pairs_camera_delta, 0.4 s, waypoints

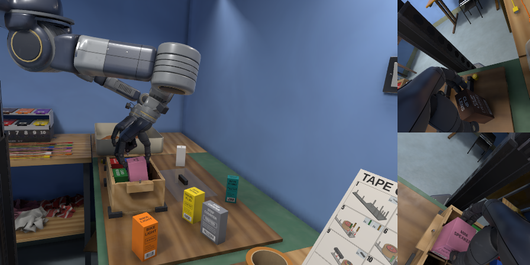R -200 91 847, 7 97 24, -93 15 -34, 51, tips 15 13 125, 24 79 125, 6 79 126, -10 43 56, -22 42 51. L -373 52 1307, -7 97 21, 66 -11 74, 62, tips 15 -8 125, 23 -85 125, 7 -85 125, -10 -40 66, -21 -40 59. Base. Camera 462, 8 -97 -22

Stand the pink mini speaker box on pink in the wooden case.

R: position x=+7 y=+20 z=+7 rotation rx=-0.5 ry=-1.2 rz=+5.5 grip=-15 thumb thumb_x=+2 thumb_y=+13 thumb_z=-1 index index_x=+0 index_y=-6 index_z=-1 middle middle_x=+0 middle_y=-6 middle_z=-1 ring ring_x=+0 ring_y=+0 ring_z=+0 little little_x=+1 little_y=-1 little_z=+1 | L: position x=+0 y=+0 z=+0 grip=+1 thumb thumb_x=+0 thumb_y=+0 thumb_z=+0 index index_x=+0 index_y=-1 index_z=+0 middle middle_x=+0 middle_y=+0 middle_z=+0 ring ring_x=+0 ring_y=-1 ring_z=-1 little little_x=+0 little_y=+0 little_z=+0
